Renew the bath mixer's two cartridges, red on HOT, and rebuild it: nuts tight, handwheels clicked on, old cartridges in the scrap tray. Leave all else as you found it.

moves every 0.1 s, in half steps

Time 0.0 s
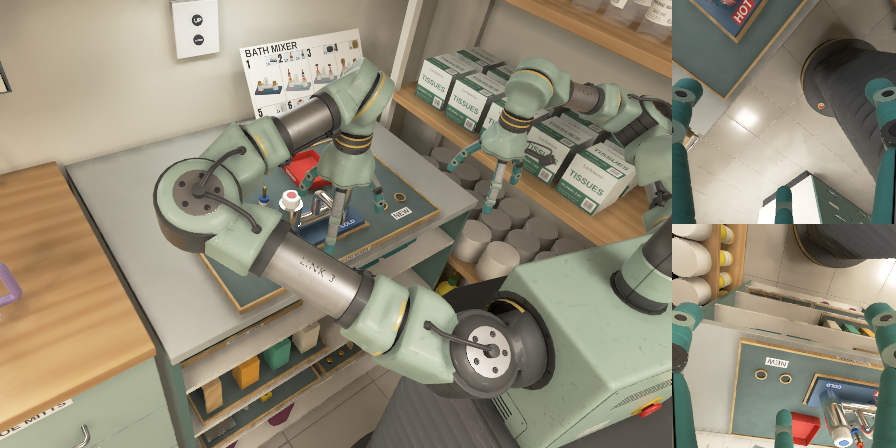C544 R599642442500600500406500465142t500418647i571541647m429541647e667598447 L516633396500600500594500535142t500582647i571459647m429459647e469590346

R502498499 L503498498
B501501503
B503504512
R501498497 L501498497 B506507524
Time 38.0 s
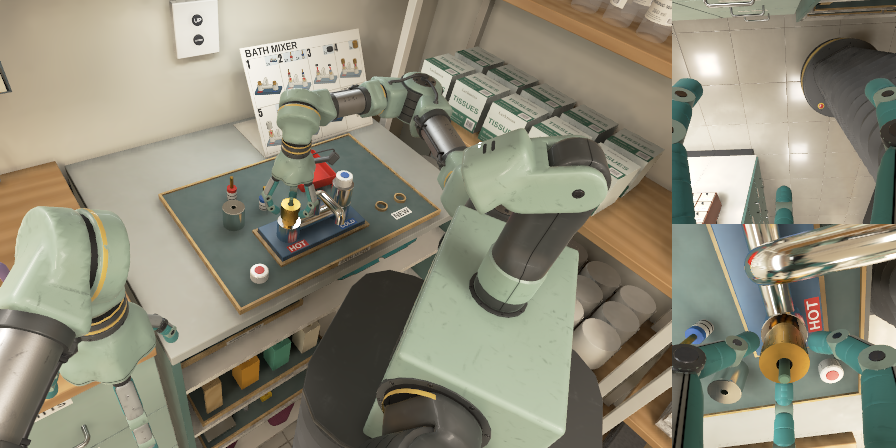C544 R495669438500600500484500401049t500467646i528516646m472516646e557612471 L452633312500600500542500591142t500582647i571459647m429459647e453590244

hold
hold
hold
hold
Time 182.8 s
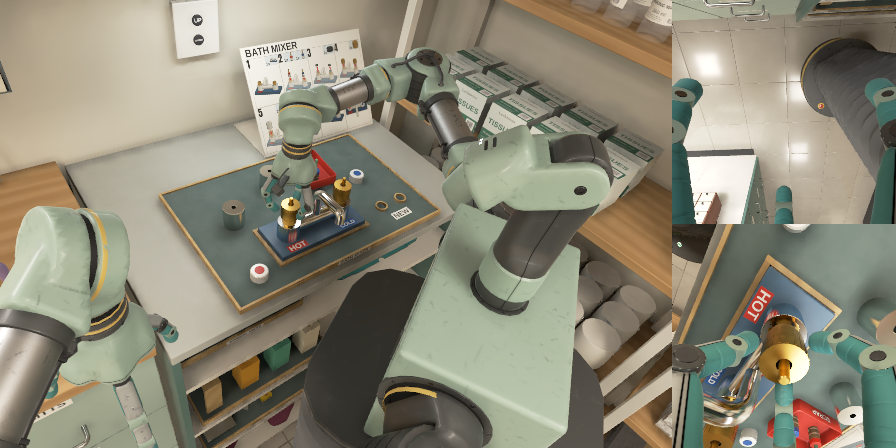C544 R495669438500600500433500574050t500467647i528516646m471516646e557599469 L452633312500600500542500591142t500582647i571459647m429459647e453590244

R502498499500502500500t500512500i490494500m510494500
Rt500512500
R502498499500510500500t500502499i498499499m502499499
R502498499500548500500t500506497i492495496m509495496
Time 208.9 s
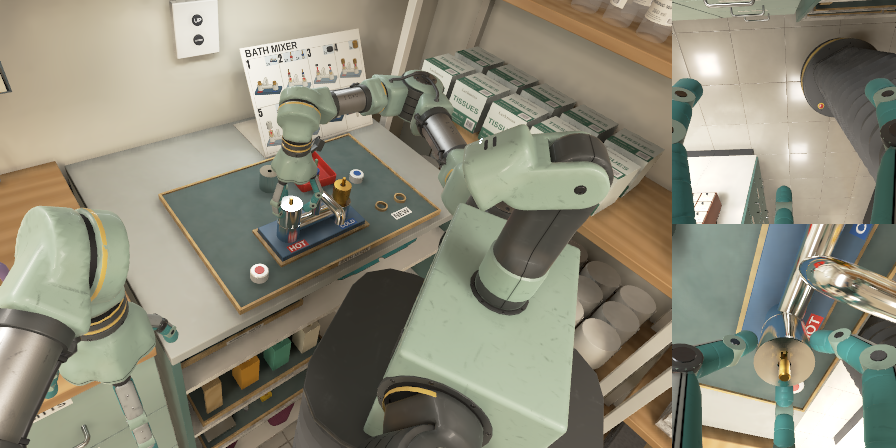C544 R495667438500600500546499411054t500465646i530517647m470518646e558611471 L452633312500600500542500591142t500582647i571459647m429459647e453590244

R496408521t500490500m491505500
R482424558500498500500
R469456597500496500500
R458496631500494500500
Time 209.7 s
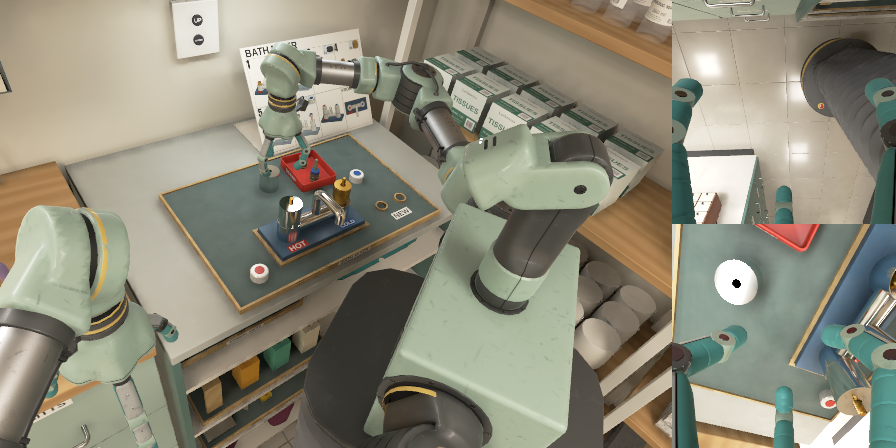C544 R484664470500600499550499414073t500456646i539522647m462522646e556606470 L452633312500600500542500591142t500582647i571459647m429459647e453590244

R461588627
R473586595
R482572563503496501500
R492548532
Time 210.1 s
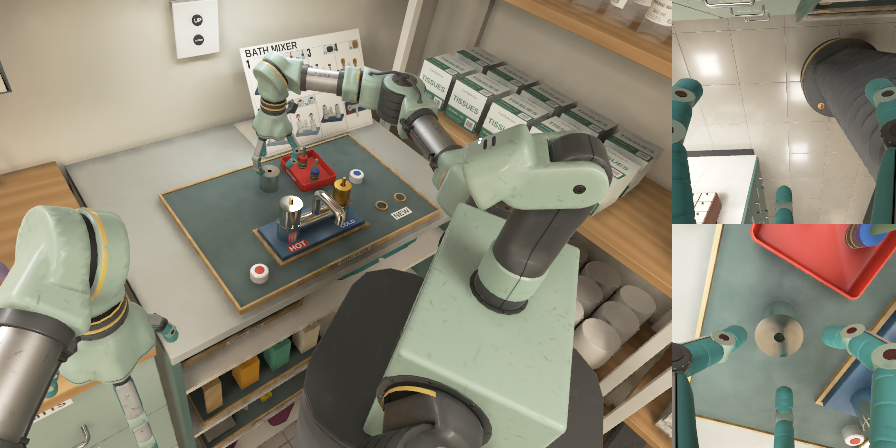C544 R480675484501600499552499415073t500456646i539522647m462522646e548612468 L452633312500600500542500591142t500582647i571459647m429459647e453589243

hold
hold
hold
hold
hold
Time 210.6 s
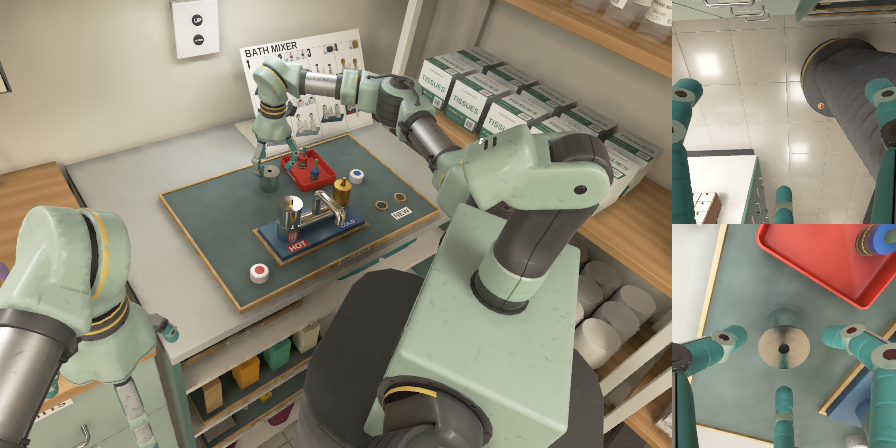C544 R479678486500600500553500415073t500456646i539522647m462522646e548614468 L452633312500600500542500591142t500582647i571459647m429459647e453589243

hold
hold
R501498497
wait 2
R503516496t500504500i496498500m503498500
R503532496i496497500m504497500
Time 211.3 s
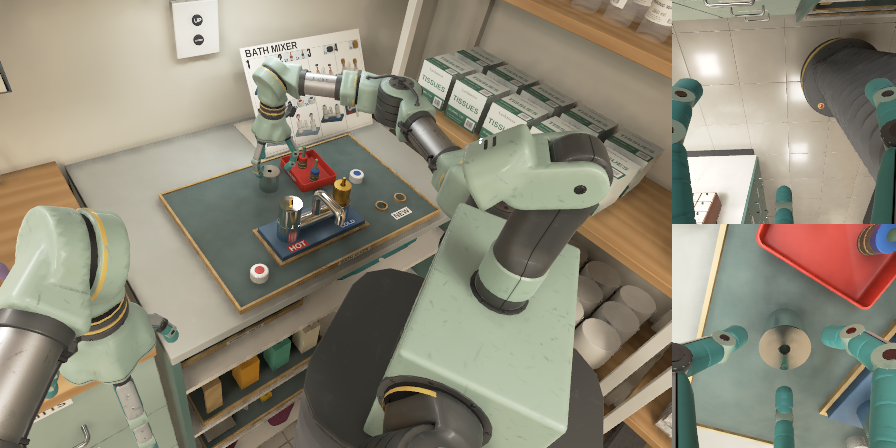C544 R479679486500600500553500415072t500456646i538522647m462522646e547614468 L452633312500600500542500591142t500582647i571459647m429459647e453589243

R503544496t500505500i496497500
R503542496499500503500t500504500i496497500m504498500
R503528496t500504500i495498500m504498500
Rt500504500i495498500m504498500
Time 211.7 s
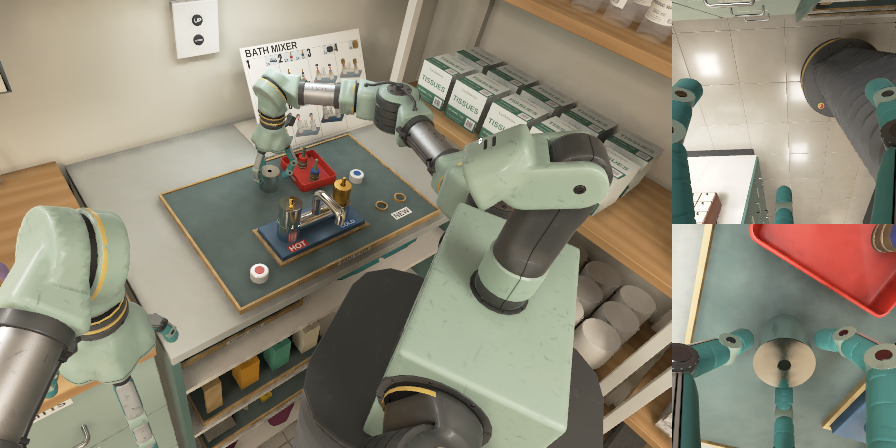C544 R479686485500600500553500415059t500463646i532519647m467519646e548618468 L452633312500600500542500591142t500582647i571459647m429459647e453590243

Rt500504500i495498500m504498500
Rt500504500i496497500m504498500
Rt500504500i496497500m504498500
R502498499t500504500i496497500m504498500
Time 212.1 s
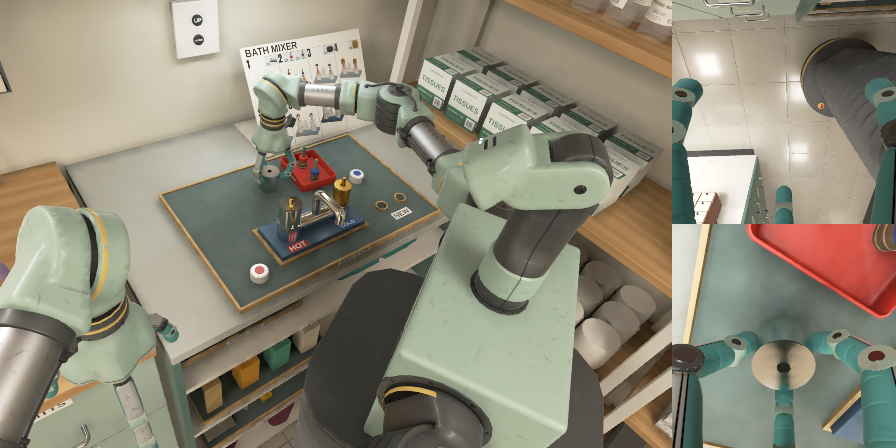C544 R479686485500600499553500415050t500467646i528516647m472517646e548618468 L452633312500600500542500591142t500582647i571459647m429459647e453589243

Rt500499500i500499500m504498500
Rm501499500
Rt500506499i491495497m507496498
R503494496t500514496i483491493m515491494
R504472495t500518494i477487490m521488491
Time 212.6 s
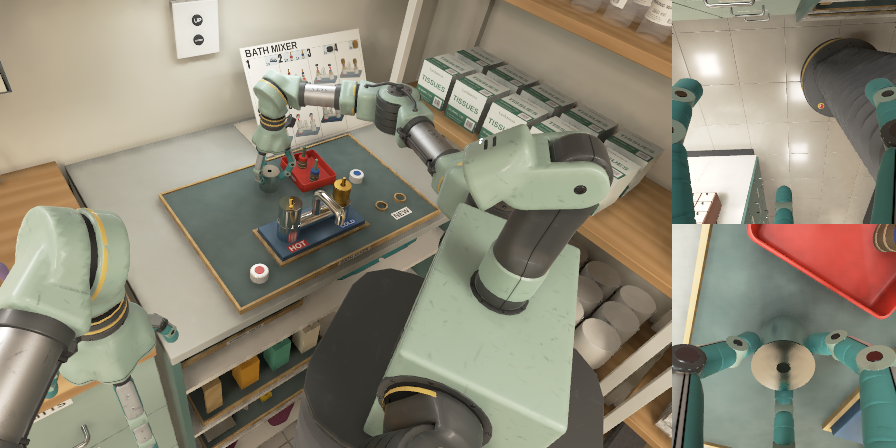C544 R479686485500600499553500415046t500468646i526516646m474515646e548618468 L452633312500600500542500591142t500582647i571459647m429459647e453589243

R511444491500498500500i479487490
R537406480500494500500
R566380463500488500500i480487491
R599368447502482499500
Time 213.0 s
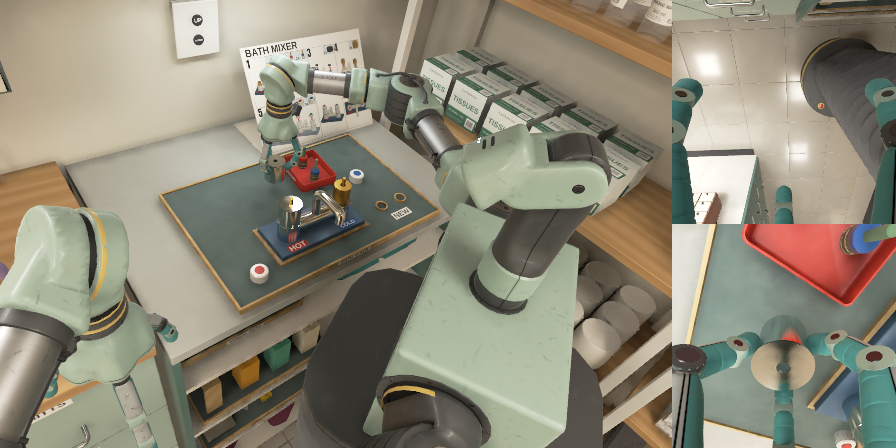C544 R484673482499600500556500417045t500468646i526515646m474515646e553613469 L452633312500600500542500591142t500582647i571459647m429459647e453589243

R622366435500478500500
R635374425500474500500
R643384420499472498500
R649398417499472498500
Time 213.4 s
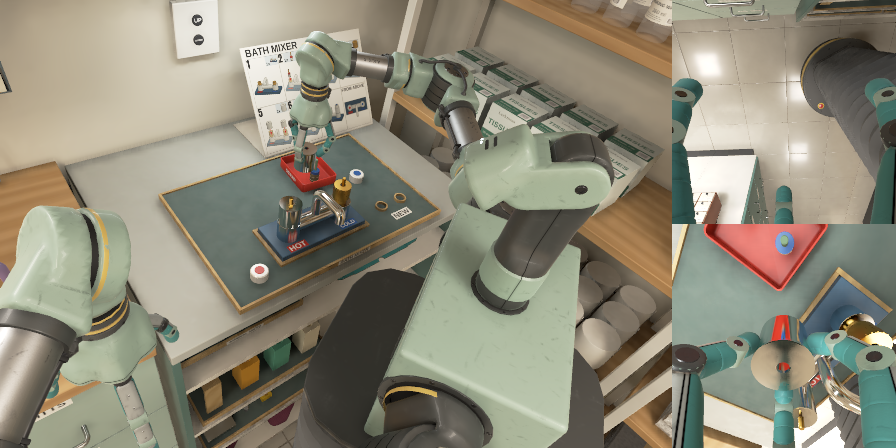C544 R504655472499600500566501425045t500468646i526515646m474515646e572605472 L452633312500600500542500591142t500582647i571459647m429459647e453590243

R649418417499472498500
R629460428499476498500
R601506444499480498500
R563544465
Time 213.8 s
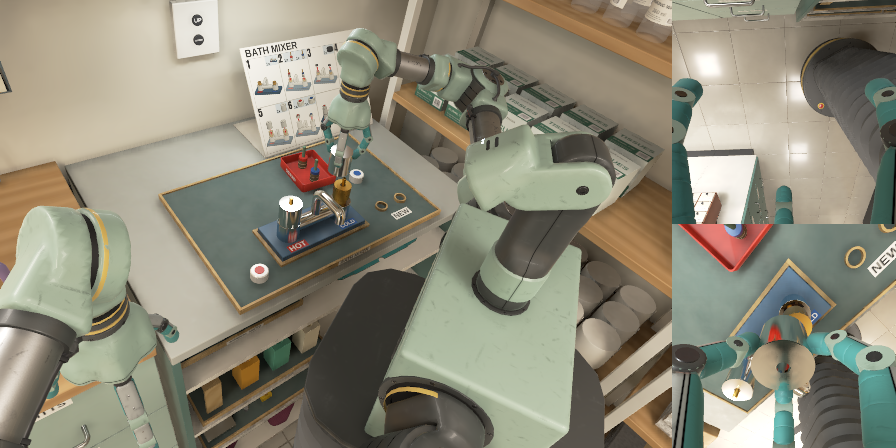C544 R521648463499600500574501433045t500468646i526515646m474515646e590605471 L452633312500600500542500591142t500582647i571459647m429459647e453590244

R532560480
R513548490
hold
R503510496
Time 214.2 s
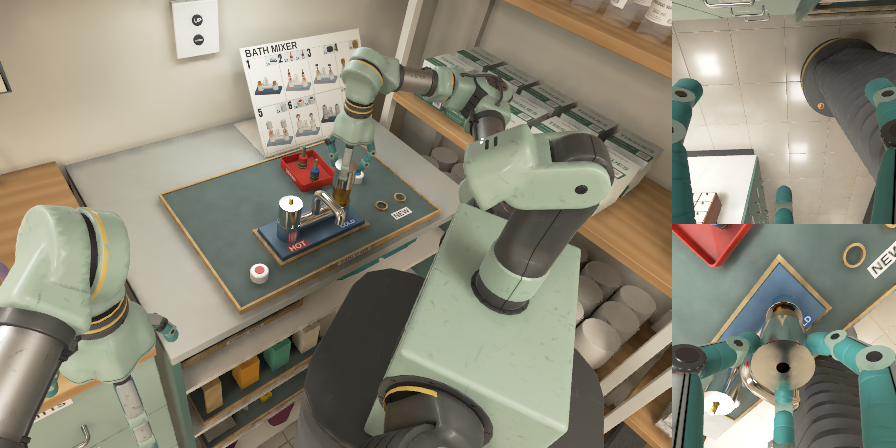C544 R525656461500600500576500435045t500468646i526515646m474515646e594608471 L452633312500600500542500591142t500582647i571459647m429459647e453590244

hold
hold
Rm520490491
hold
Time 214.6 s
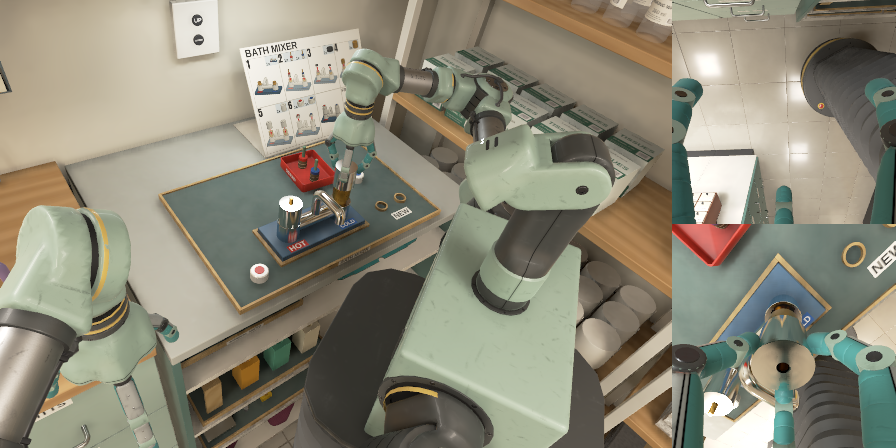C544 R525657461500600500576500435045t500468646i526515646m474515646e594608471 L452633312500600500542500591142t500582647i571459647m429459647e453590244

hold
R502498499
R502502499
R502508499
R501510497
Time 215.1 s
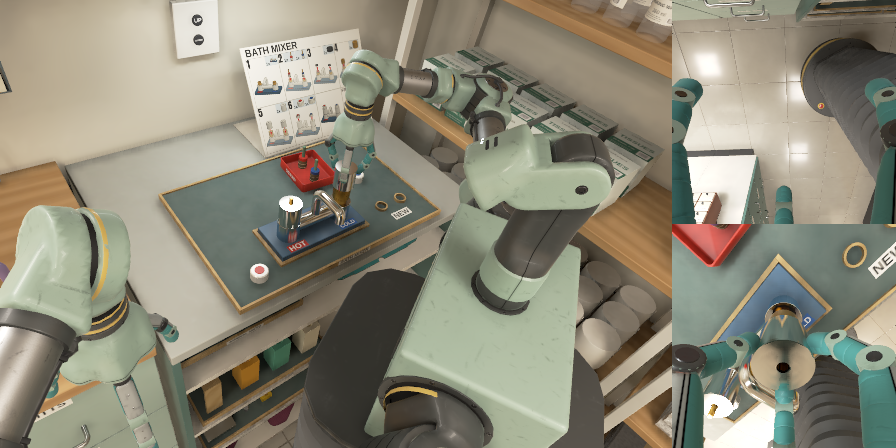C544 R525657461500600500576500435045t500468646i527515646m474515646e594609471 L452633312500600500542500591142t500582647i571459647m429459647e453590244

R503512496
R503512496
R503512498
R502512499
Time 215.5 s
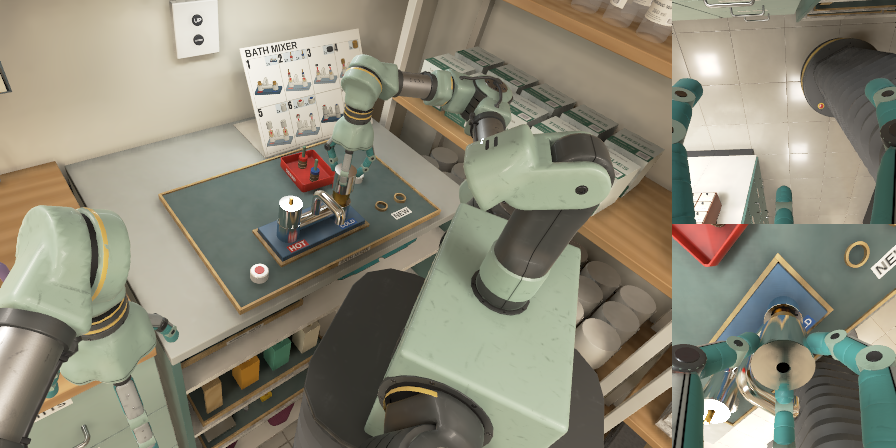C544 R525660461500600500576500435045t500468646i527515646m474515646e594609471 L452633312500600500542500591142t500582647i571459647m429459647e453590244

R502512499
R501512497
R501512497
R501512497
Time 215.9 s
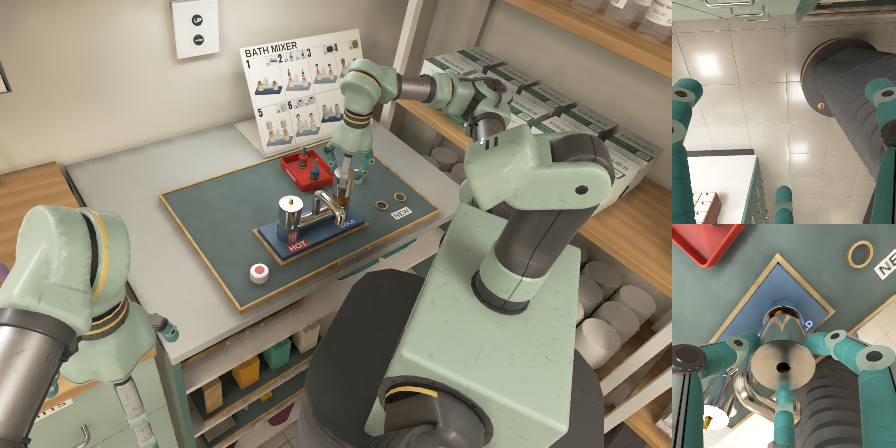C544 R525662461500600500576500435045t500468646i527515646m474515646e595610471 L452633312500600500542500591142t500582647i571459647m429459647e453590244

R501514497
R502514499
R502514499
R502512499
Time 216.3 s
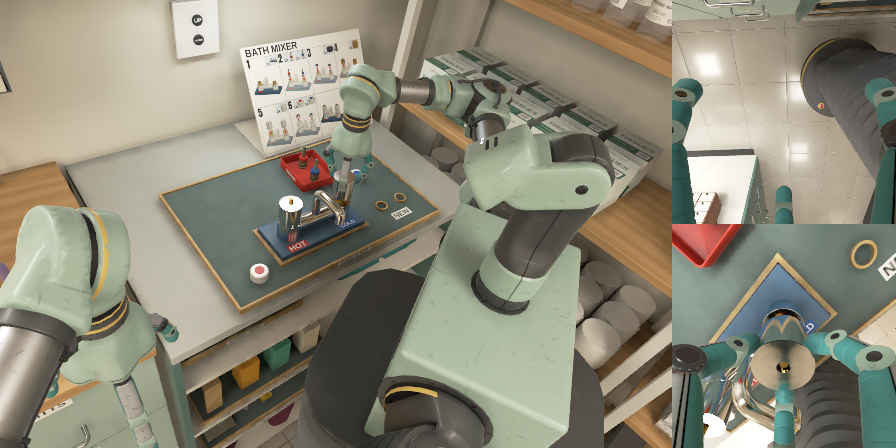C544 R525665461500600500576500435045t500468646i527515646m474515646e595611471 L452633312500600500542500591142t500582647i571459647m429459647e453590244

R501512497
R503512496
R501512497
R501512497
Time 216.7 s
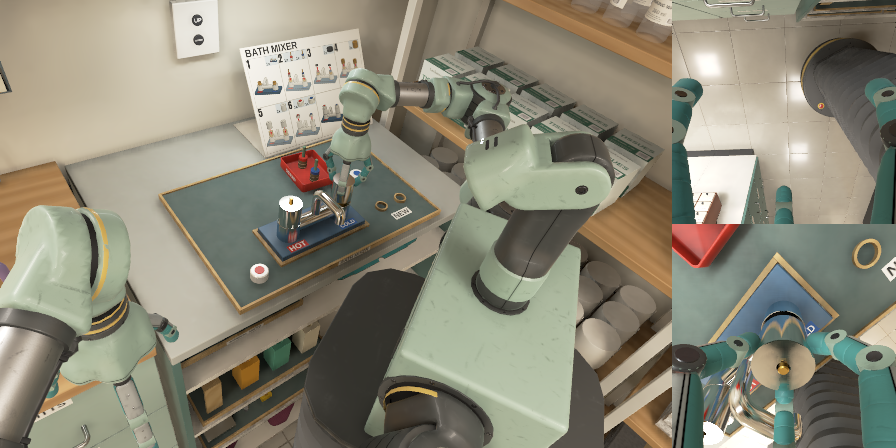C544 R525667461500600500576500435045t500468646i527515646m474515646e595611471 L452633312500600500542500591142t500582647i571459647m429459647e453590244

R502512499
R502512499
R502512499
R501508497
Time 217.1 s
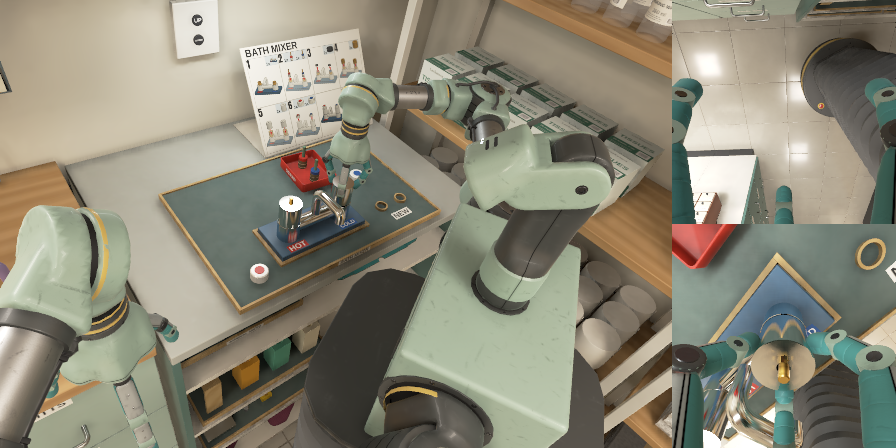C544 R525669461500600500576500435045t500468646i527515646m474515646e595612471 L452633312500600500542500591142t500582647i571459647m429459647e453590244

R503504496
hold
hold
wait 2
Rt500508498i490493497m510495497
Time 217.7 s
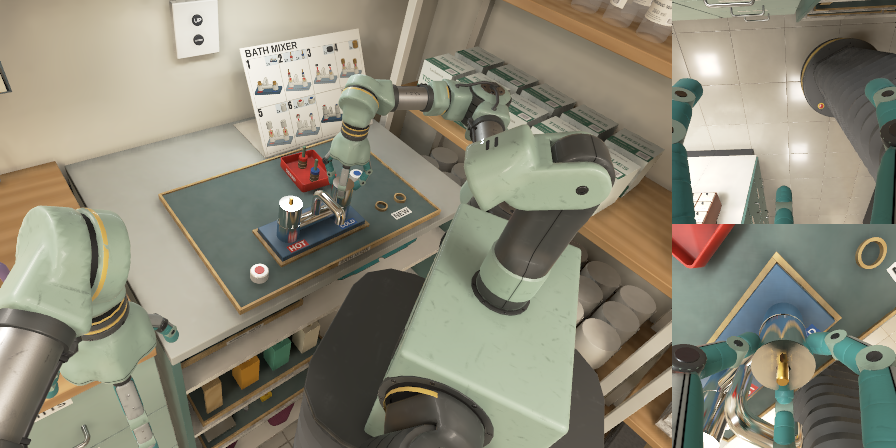C544 R525670461500600500576500435045t500468646i527515646m475515646e595612471 L452633312500600500542500591142t500582647i571459647m429459647e453590244

R502498499500502500500t500499500i499500500m501500500
Rt500498500i501501500m499501500
R502496499t500497500i502501500m498501500
R501476497500500500500t500497500i503502500m497502500
R502452499500498500500t500495500i505503500m494503500
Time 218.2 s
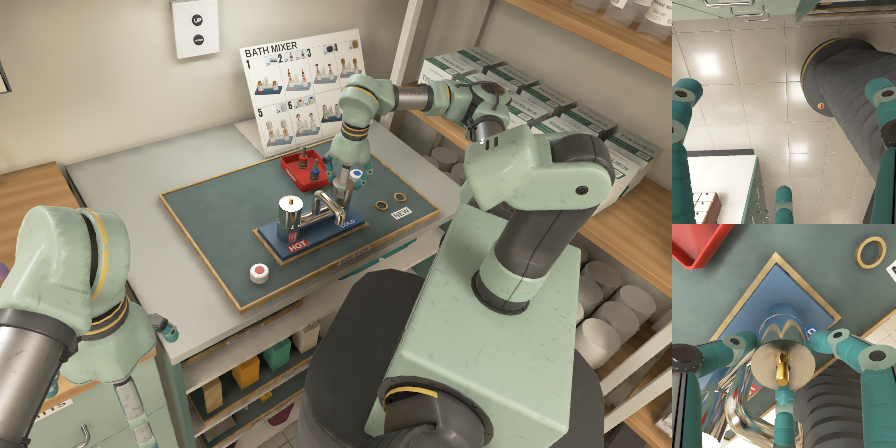C544 R525669461500600500575500434052t500465646i529517647m472517646e595612471 L452633312500600500542500591142t500582647i571459647m429459647e453590244

R504424507e495474498
R508412523t500498500m496502500
R521430559
R534464598
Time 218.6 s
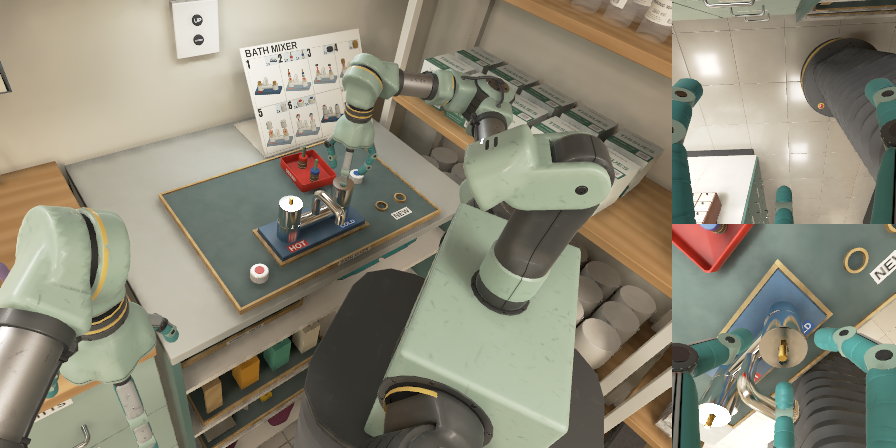C544 R525660463500600500576500435061t500461646i533519647m467519646e596609471 L452633312500600500542500591142t500582647i571459647m429459647e453590244

R545508631m499500500
R551542646
R552572647
R551592641
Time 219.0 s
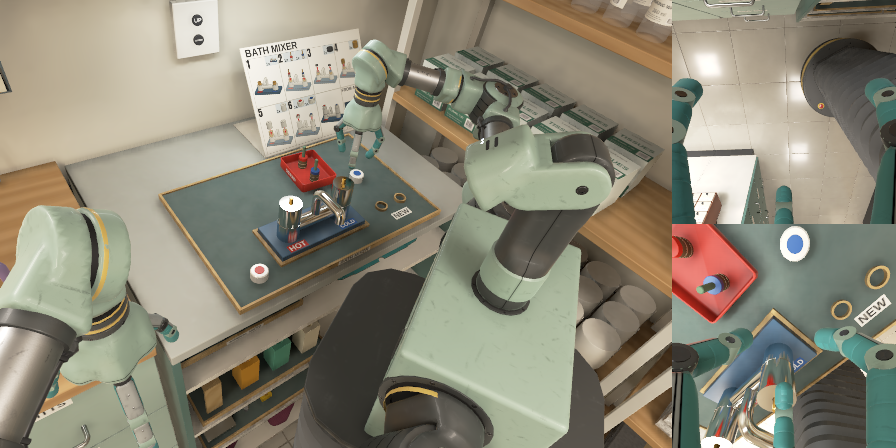C544 R531660481500600499576500435061t500461646i534519647m467519646e601611470 L452633312500600500542500591142t500582647i571459647m429459647e453590244

R546608623
R538616602
R526606572
R517586543
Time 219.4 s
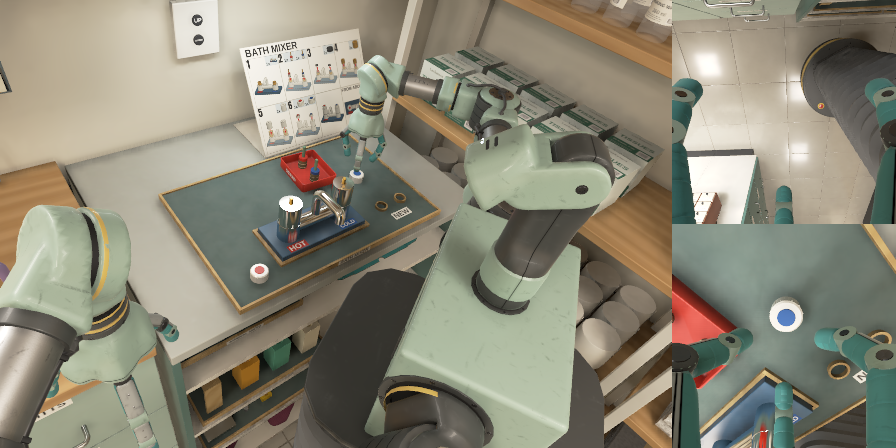C544 R538679501500600499576499435061t500461646i534519647m466519646e601614470 L452633312500600500542500591142t500582647i571459647m429459647e453590244

R509554520
hold
hold
hold
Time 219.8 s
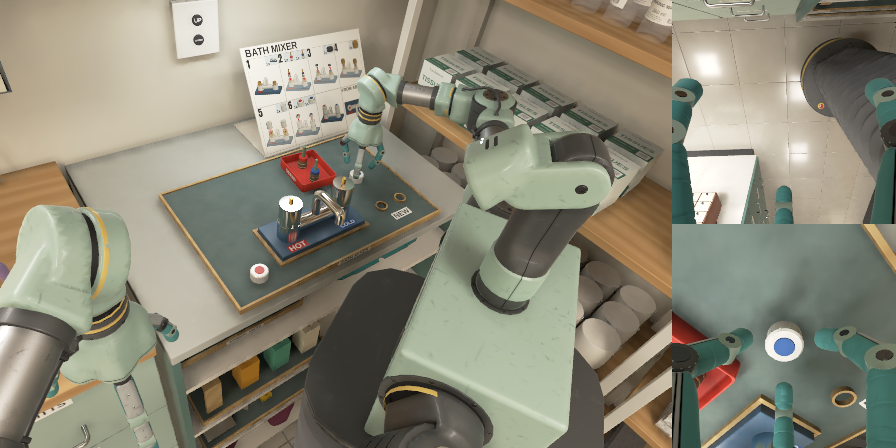C544 R539686504500600499576500435061t500461646i534519647m466519646e600615470 L452633312500600500542500591142t500582647i571459647m429459647e453590244

R501498497502500499500
hold
hold
R501514497t500504500i496498500m503498500
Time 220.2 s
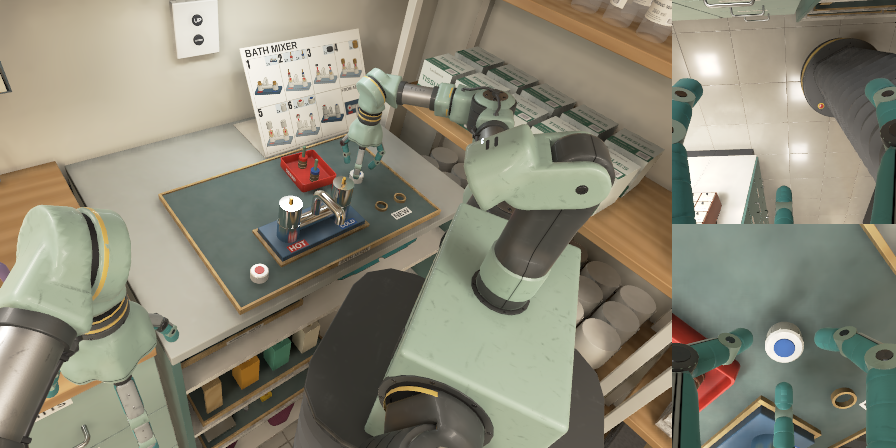C544 R539686504500600500576500435061t500461646i534519647m466519646e600616470 L452633312500600500542500591142t500582647i571459647m429459647e453590244

R501528497m504498500
R501540497t500505500i495497500m504498500
R501538497t500504500i495497500m504498500
R501526497t500504500i495497500m504498500
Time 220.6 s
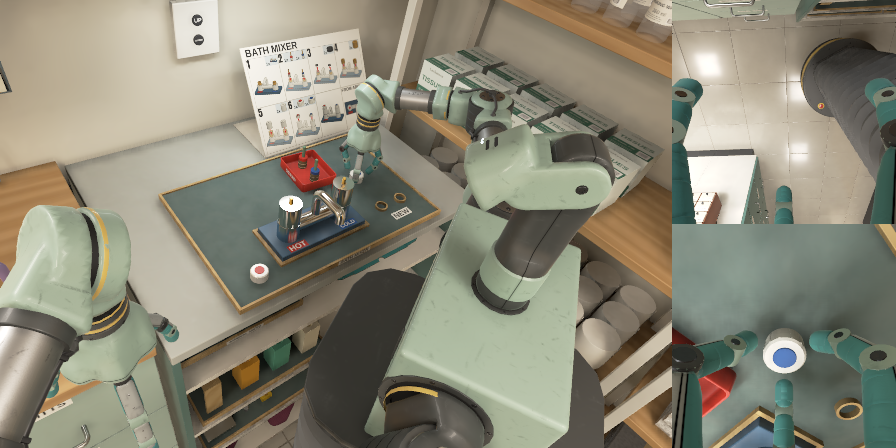C544 R539691504501600500576500435051t500466646i529516647m470517646e599616470 L452633312500600500542500591142t500582647i571459647m429459647e453590244

Rt500504500i495497500m504498500
Rt500504500i495497500m504498500
R501498497t500504500i495497500m504498500
Rt500504500i495497500m504498500
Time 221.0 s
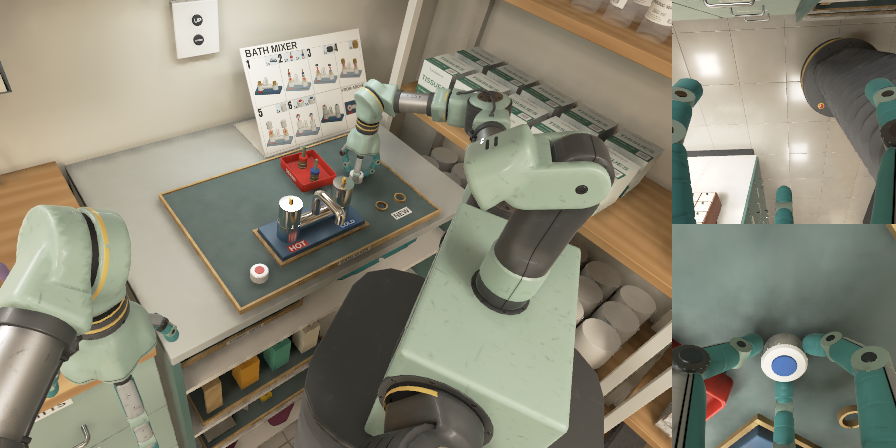C544 R539693504500600500576500435040t500471646i523513647m475515646e599617470 L452633312500600500542500591142t500582647i571459647m429459647e453590244

Rt500504500i495497500m504498500
Rt500504500i499500500m499500500
Rt500507497i490494495m509494496
Rt500522490i472484482m528484484
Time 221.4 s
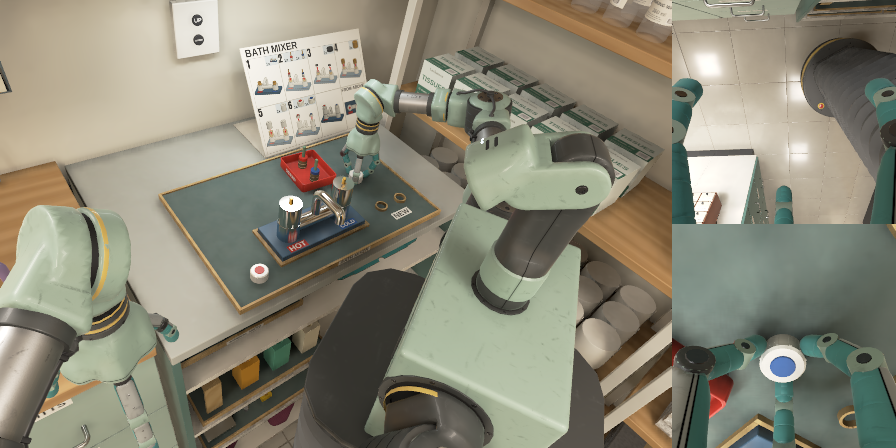C544 R539693504500600500576500435036t500475647i521512647m476514646e599617470 L452633312500600500542500591142t500582647i571459647m429459647e453590244

R501494497t500533480i459476465m542476467
R501474493t500536476i457475460m544475462
R498446488i458476461
R490410466
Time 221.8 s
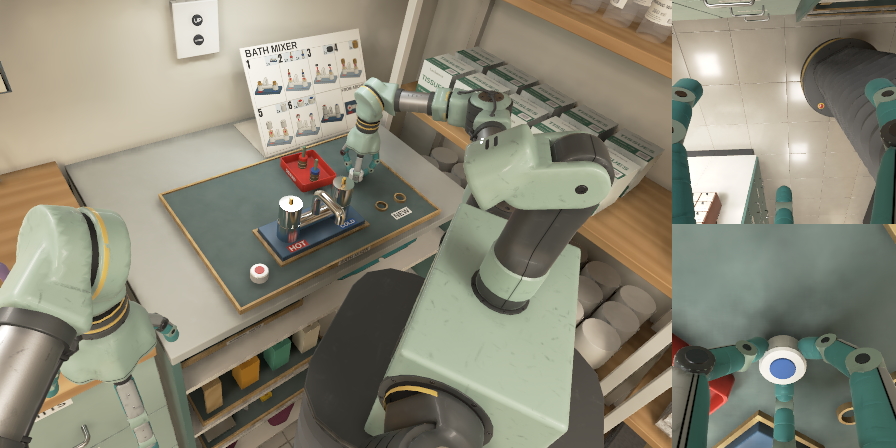C544 R539691504500600500576500435031t500477645i519511645m478513645e599616470 L452633312500600500542500591142t500582647i571459647m429459647e453590244

R483382441t500534478
R473366410
R465364387
R458372368e487470501
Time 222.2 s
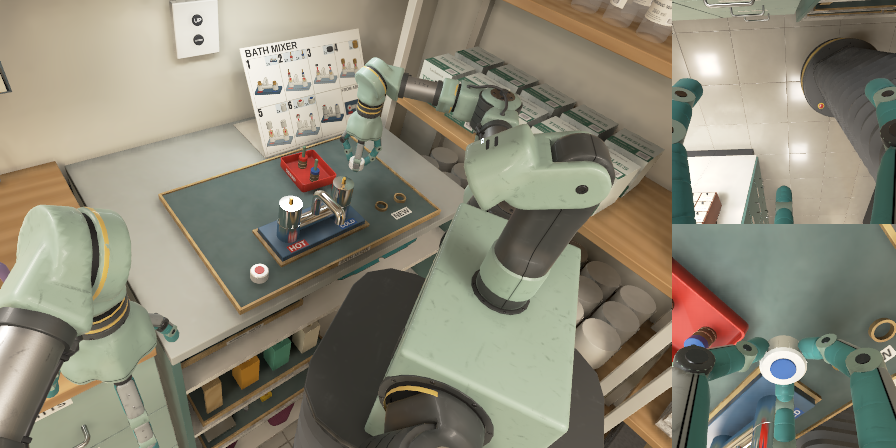C544 R535673493500600500576500435031t500477645i519511645m478514645e602614470 L452633312500600500542500591142t500582647i571459647m429459647e453590244

R455386358e475466505
R453406350
R455430353
R464466378
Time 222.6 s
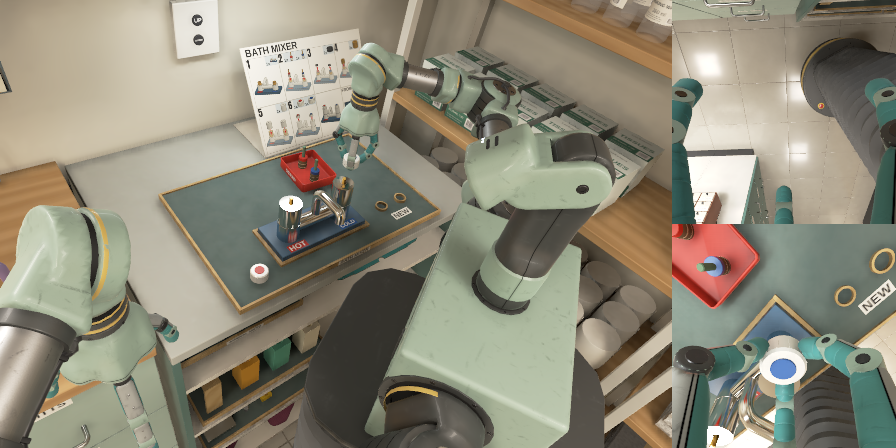C544 R529659475500600501576501435031t500477645i519511645m478514645e598609470 L452633312500600500542500591142t500582647i571459647m429459647e453590244

R474496412
R487510448
R494510473
hold
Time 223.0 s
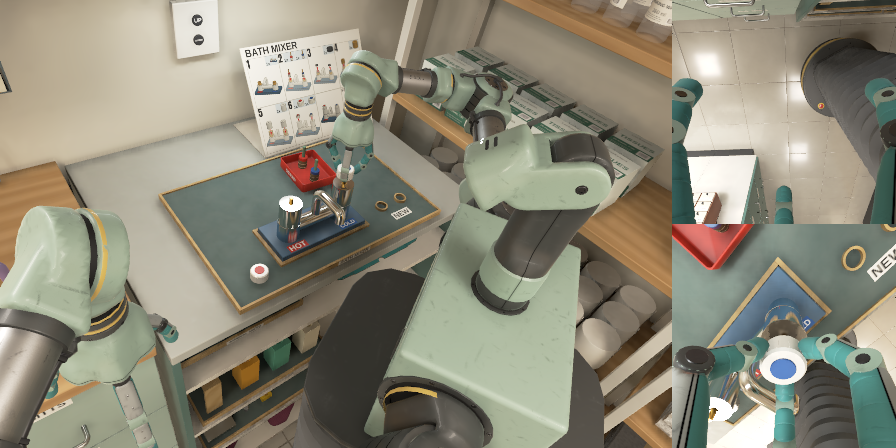C544 R525658461501600500576500435031t500477645i519511645m478514645e594608471 L452633312500600500542500591142t500582647i571459647m429459647e453589244

hold
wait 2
R502498499
R503498501
R504502503498500501500
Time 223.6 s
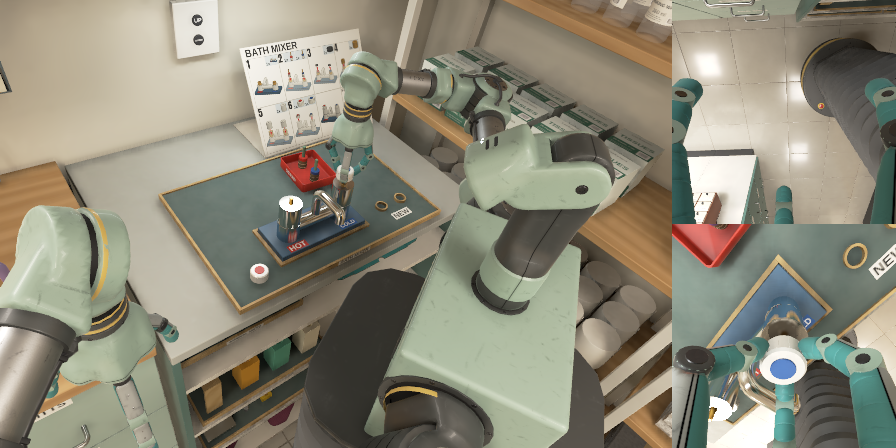C544 R525658461500600500576500435031t500477645i519511645m478514645e594608471 L452633312500600500542500591142t500582647i571459647m429459647e453589244

R503506501
R502510499
R502512499
R503512498
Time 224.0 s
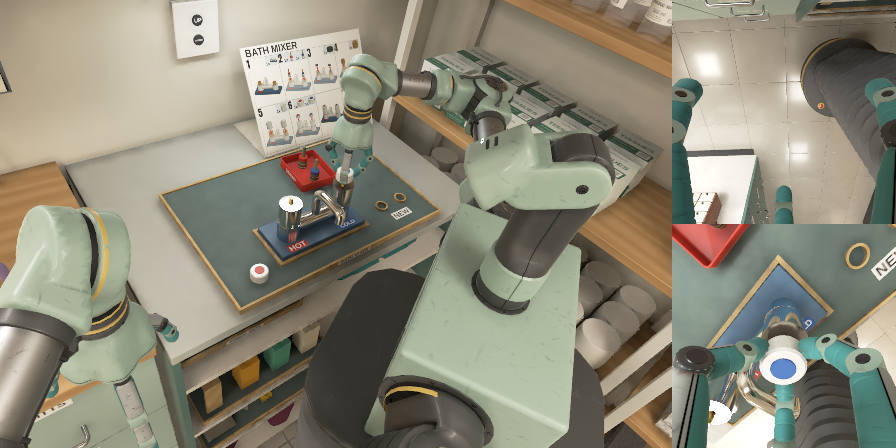C544 R525660461500600499576499435031t500477645i519511645m478514645e594609471 L452633312500600500542500591142t500582647i571459647m429459647e453589244

R503512498
R503512496
R501512497
R501512497
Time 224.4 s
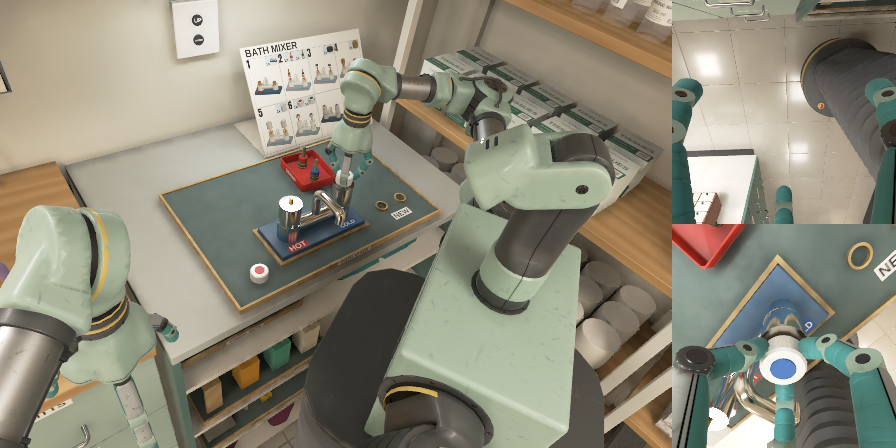C544 R525662461500600499576499435031t500477645i519511645m478513645e595609471 L452633312500600500542500591142t500582647i571459647m429459647e453589244

R501512497
R501512497
R501516497
R502520499
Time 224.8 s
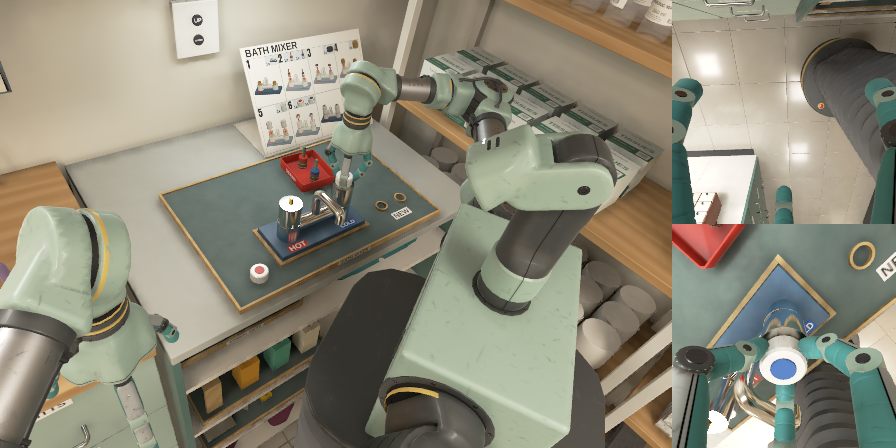C544 R525663461500600500576500435031t500477645i519511645m479514645e595610471 L452633312500600500542500591142t500582647i571459647m429459647e453589244

R502524499
R502498499500500500500m541475464
hold
hold
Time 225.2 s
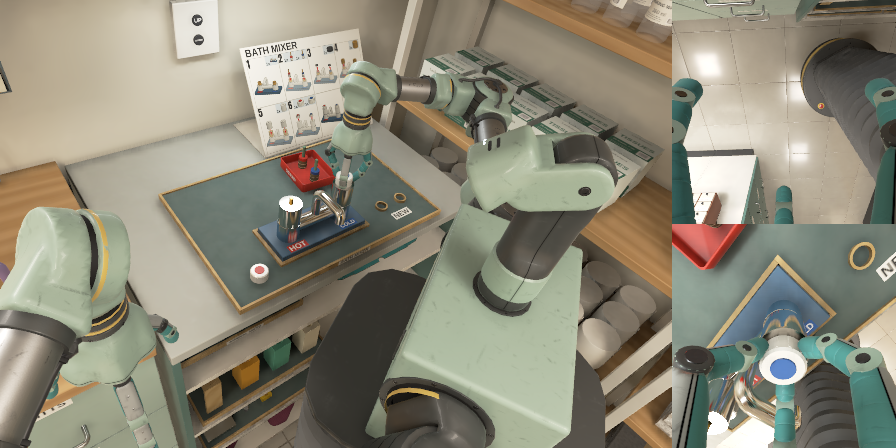C544 R525663461500600500576500435031t500477645i519511645m479513645e595610471 L452633312500600500542500591142t500582647i571459647m429459647e453590244

hold
hold
hold
R501498497500498500500t500524487i469482478m531481480
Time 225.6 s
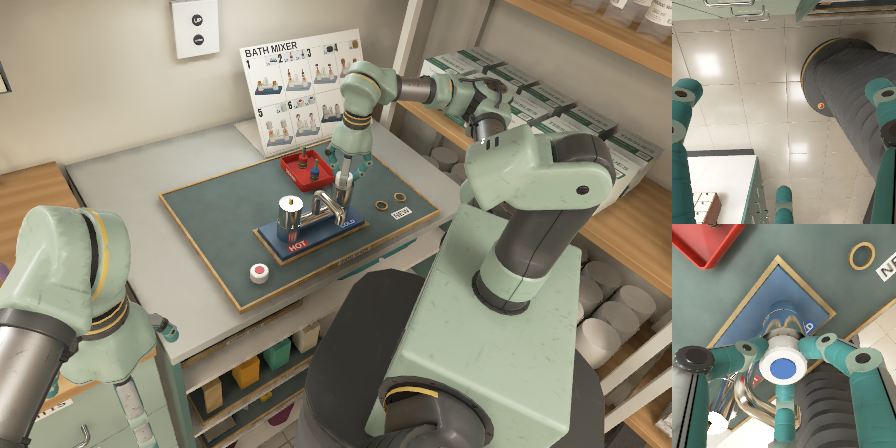C544 R525663461500600500576500435031t500477645i519511645m479513645e595610471 L452633312500600500542500591142t500582647i571459647m429459647e453589244

R501498497500496500500t500506498i491495497m508495497
Rt500499500i501500500m499500500
R501494497t500498500i501501500m498501500
R501476497t500497500i502501500m498502500
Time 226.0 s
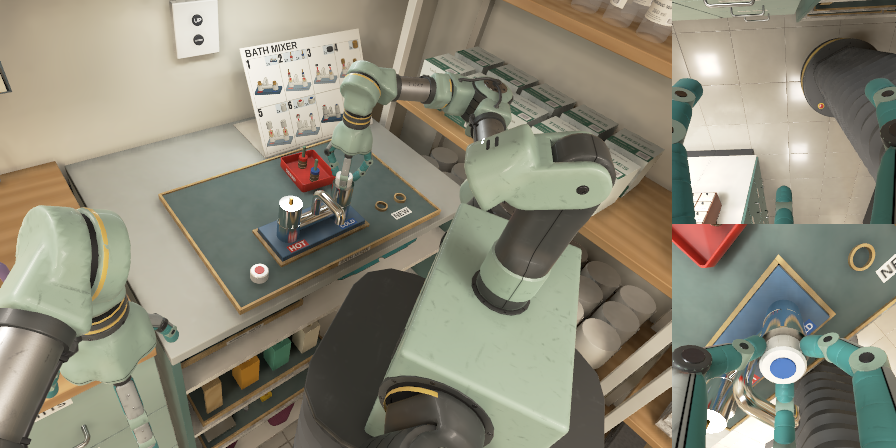C544 R525663461500600499577500436037t500474645i522512646m476515645e595610471 L452633312500600500542500591142t500582647i571459647m429459647e453589244

R498452492502502499500t500495500i505503500m496502500
R480434472502500499500t500487501i513508500m490505501
R458430445502496499500t500490501i513508500m491504501
R429450409500492500500t500493501i508505500
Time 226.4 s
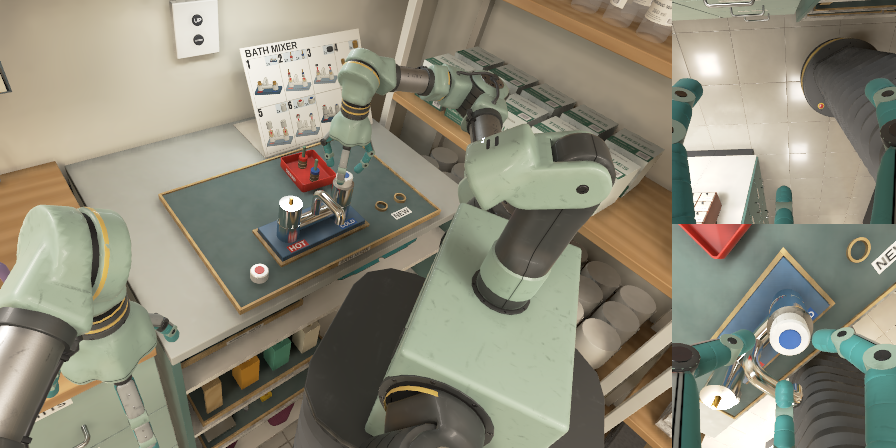C544 R522655457500600500577500436059t500463646i533519646m468519646e591607471 L452633312500600500542500591142t500582647i571459647m429459647e453589244

R406474381500490500500
R392504363500488500500
R386524357500488500500i499500500e327488489
R388544356500488500500t500499500e323498477
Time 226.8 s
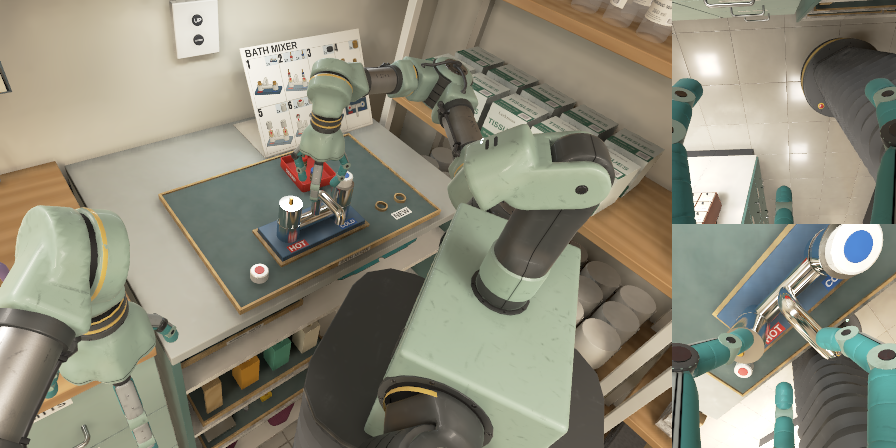C544 R506655438501600501581500441062t500462646i534520646m467519646e570603472 L452633312500600500542500591142t500582647i571459647m429459647e453589244

R390558360498488501500e323514466
R396576366498488501500
R402592374498490501500
R416610389498490501500
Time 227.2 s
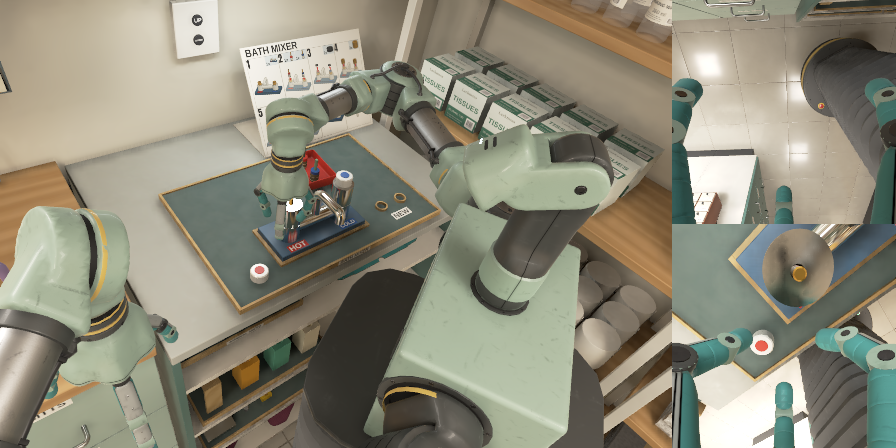C544 R490666418501600501584499446062t500461646i534520646m467519646e545606466 L452633312500600500542500591142t500582647i571459647m429459647e453589244

R432622410
R454614438499494503500
R475594463
R490560483
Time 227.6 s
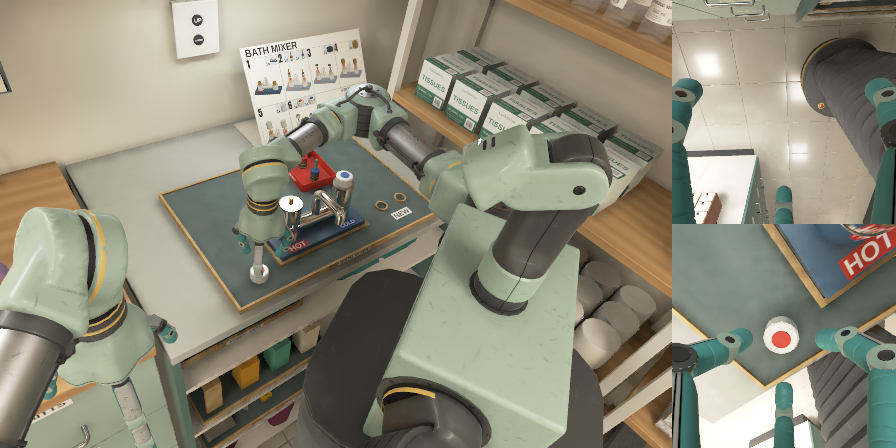C544 R482683409501600500586500448062t500461646i534520646m467519646e530617460 L451633312500600500542500591142t500582647i571459647m429459647e453589243

hold
hold
R502502499
hold
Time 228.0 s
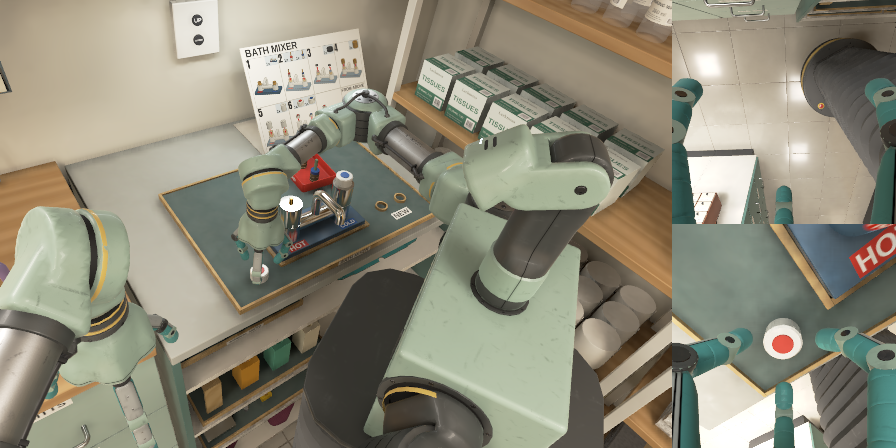C544 R482686408500600500586500449062t500461646i534520646m467519646e530620459 L452633312500600500542500591142t500582647i571459647m429459647e453589243

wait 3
R504498503
hold
R504498503
hold
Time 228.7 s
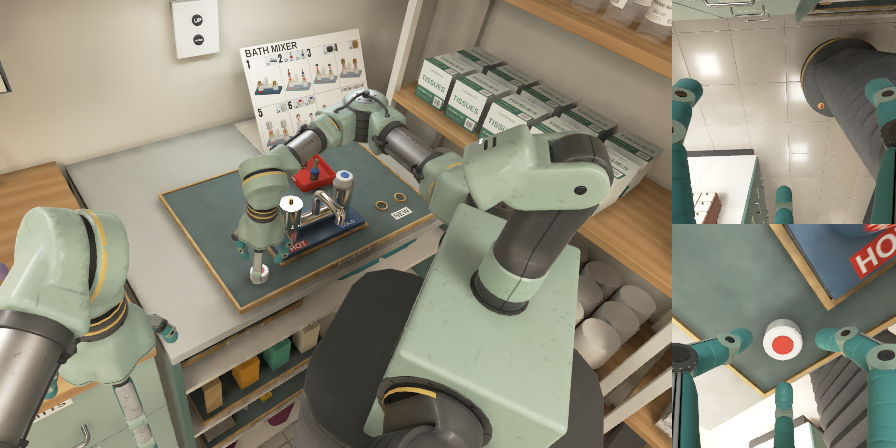C544 R482686408500600500586500449062t500461646i534520646m467519646e530620459 L452633312500600500542500591142t500582647i571459647m429459647e453589243

hold
R502514503t500504500i496497500m504498500
R501530506
R501540506t500504500m504497500
R500540504t500504500i496498500m504497500
